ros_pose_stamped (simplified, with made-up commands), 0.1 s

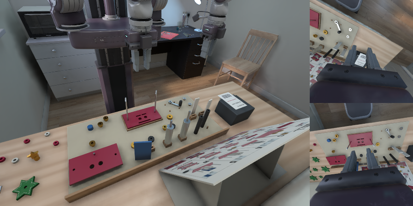R 367 -3 258, -1 0 -100, -5 100 0, 31. L 347 327 255, -1 0 -100, -25 97 1, 31. Base. Camera 815 -184 497, -67 37 -65, 44 90 5
right_pose: {position: {x: 0.3669, y: -0.0032, z: 0.2584}, orientation: {x: 0.023, y: -1.000, z: -0.002, w: 0.003}}
right_gripper: {position: 0.0315}
left_pose: {position: {x: 0.3466, y: 0.3269, z: 0.2548}, orientation: {x: 0.127, y: -0.992, z: -0.003, w: 0.004}}
left_gripper: {position: 0.0315}
base: {forward: 0.0000, left: 0.0000, turn_left: 0.000}

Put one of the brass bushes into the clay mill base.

right_pose: {position: {x: 0.3806, y: -0.0404, z: 0.2325}, orientation: {x: 0.040, y: -0.999, z: 0.002, w: 0.001}}
left_pose: {position: {x: 0.3686, y: 0.2876, z: 0.2266}, orientation: {x: 0.209, y: -0.978, z: 0.001, w: 0.002}}
